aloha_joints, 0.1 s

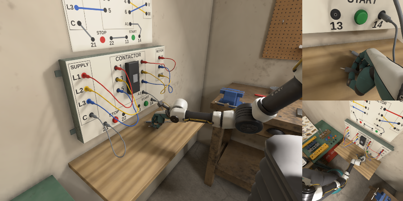R joints 15 27 67 12 -40 63, 549 -491 10, 41 28 -87, 55 -83 0, 1, tips 18 35 107, 19 57 108, 6 45 62, -10 42 56, -22 41 51. Torso joints 448. Base. Camera 348 306 549, 23 -88 -41, -97 -25 -2
[0.270, 0.479, 1.162, 0.218, -0.696, 1.100, 0.01, 0.018, 0.035, 0.107, 0.019, 0.057, 0.108, 0.006, 0.045, 0.062, -0.010, 0.042, 0.056, -0.022, 0.041, 0.051, 0.448, 0.000, 0.000, 0.000]

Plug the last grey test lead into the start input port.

[0.211, 0.516, 1.303, 0.230, -0.777, 1.147, 0.00, 0.018, 0.042, 0.103, 0.020, 0.049, 0.104, 0.006, 0.045, 0.062, -0.010, 0.043, 0.056, -0.021, 0.041, 0.051, 0.448, 0.000, 0.000, 0.000]
